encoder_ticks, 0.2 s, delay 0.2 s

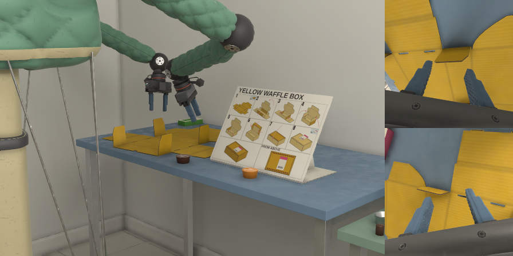R joints 66 1 -105 85 44 -80 -37, 676 257 130, 38 -7 -92, -68 -69 -23, 55. L joints 55 70 -86 93 91 -64 -71, 638 544 125, -14 -21 -97, 99 -1 -14, 55. Torso joints 931. Base. Camera -364 -1690 509, 46 87 -19, 88 -47 -1
2804,2055,858,3020,2546,1137,1628,55,2675,2849,1069,3106,3085,1317,1240,55,931,0,0,2048

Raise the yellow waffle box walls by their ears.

2857,2031,676,3163,2301,1064,1658,55,2686,2792,1079,2984,3246,1171,861,55,931,0,0,2048
